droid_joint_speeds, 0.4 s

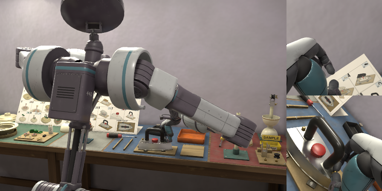R joints 60 52 -58 113 49 -57 19, 642 -159 60, -1 -1 -100, 81 59 -1, 0, tips 24 47 133, 28 71 135, 9 54 91. L joints 117 54 -101 106 37 -56 74, 849 245 343, 36 2 -93, -93 -4 -37, 5, tips 25 -40 134, 26 -77 136, 9 -54 92. Torso joints 507. Base. Camera -988 -625 677, 92 35 -20, 36 -93 0

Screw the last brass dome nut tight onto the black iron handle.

[-0.27, -0.33, 0.21, 0.21, -1.13, -1.07, 1.74, 1.00, 0.003, 0.026, -0.020, 0.005, -0.020, -0.019, 0.000, 0.000, -0.008, 0.00, 0.00, 0.00, -0.01, 0.00, 0.00, 0.00, 0.96, 0.000, 0.000, 0.000, 0.000, 0.000, 0.000, 0.000, 0.000, 0.000, 0.000, 0.000, 0.000, 0.000]
